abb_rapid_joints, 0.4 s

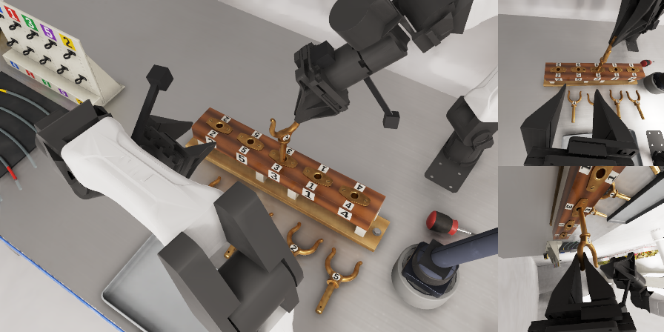R joints 52 -16 113 34 101 10, 293 -37 194, 59 47 -65, -61 79 1, 10. L joints 4 13 88 78 39 87, 381 116 225, -5 -77 -63, -99 11 -6, 50. Camera 45 398 764, 37 -44 -82, -78 -62 -2
T_ROB_R: MoveAbsJ [52.4,-16.0,113.2,34.4,100.6,10.3], vmax, fine, tool0;
T_ROB_R: g_MoveTo 9.7;
T_ROB_L: MoveAbsJ [4.3,13.4,88.0,77.6,39.1,87.1], vmax, fine, tool0;
T_ROB_L: g_MoveTo 50.3;

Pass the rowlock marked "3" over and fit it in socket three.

T_ROB_R: MoveAbsJ [52.0,-15.8,112.8,35.8,100.2,10.0], vmax, fine, tool0;
T_ROB_R: g_MoveTo 0.0;
T_ROB_L: g_MoveTo 50.0;
